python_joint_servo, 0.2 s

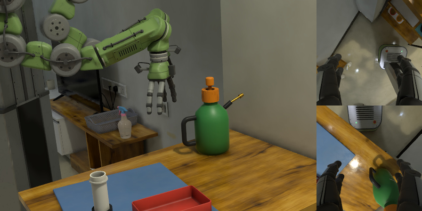R joints -33 -6 67 47 126 140 69, 457 46 187, 0 0 -100, 0 100 0, 126, tips 18 -74 147, 18 74 147, -18 74 147, -18 -74 147. L joints 44 -36 75 75 63 -152 110, 318 424 187, 0 0 -100, 0 -100 0, 126, tips 18 74 147, 18 -74 147, -18 -74 147, -18 74 147. Torso joints 804. Base. Camera 968 -1256 580, -36 89 -27, 93 35 -8
right.servo_j([-0.576, -0.103, 1.177, 0.826, 2.199, 2.443, 1.206])
right.gripper.move(0.126)
right.move_thumb(0.018, -0.074, 0.147)
right.move_index(0.018, 0.074, 0.147)
right.move_middle(-0.018, 0.074, 0.147)
right.move_ring(-0.018, -0.074, 0.147)
left.servo_j([0.762, -0.633, 1.312, 1.315, 1.104, -2.648, 1.912])
left.gripper.move(0.126)
left.move_thumb(0.018, 0.074, 0.147)
left.move_index(0.018, -0.074, 0.147)
left.move_middle(-0.018, -0.074, 0.147)
left.move_ring(-0.018, 0.074, 0.147)
torso.move(0.804)
base.move(0.000, 0.000, 0.000)

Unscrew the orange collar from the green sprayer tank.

right.servo_j([-0.577, -0.103, 1.176, 0.826, 2.200, 2.442, 1.207])
left.servo_j([0.763, -0.631, 1.311, 1.314, 1.103, -2.648, 1.911])
base.move(0.014, -0.023, 0.084)
